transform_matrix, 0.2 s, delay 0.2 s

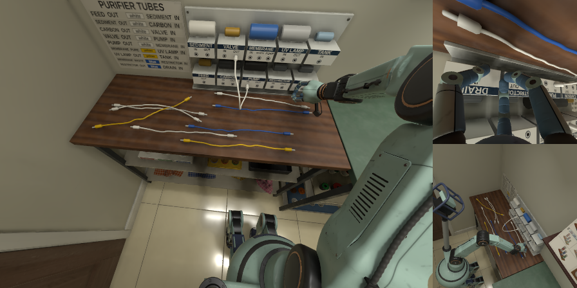R 638 -106 76, 69 26 -67, -7 95 29, 18, tips 0 -37 146, 6 3 146, -7 2 145. Base. Head 6 60. Camera 45 217 565, 49 5 -87, 10 -100 0
matrix: -0.716 -0.070 0.695 0.638 0.155 0.954 0.256 -0.106 -0.681 0.291 -0.672 0.076; gripper: 0.018; thumb: 0.000 -0.037 0.146; index: 0.006 0.003 0.146; middle: -0.007 0.002 0.145
base: 0.000 0.000 0.000
head: 0.098 1.052

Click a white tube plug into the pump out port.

matrix: -0.591 0.368 0.718 0.644 0.447 0.890 -0.089 -0.117 -0.672 0.268 -0.691 0.078; gripper: 0.015; thumb: 0.000 -0.038 0.147; index: 0.003 0.003 0.144; middle: -0.004 0.002 0.143
head: 0.098 1.050
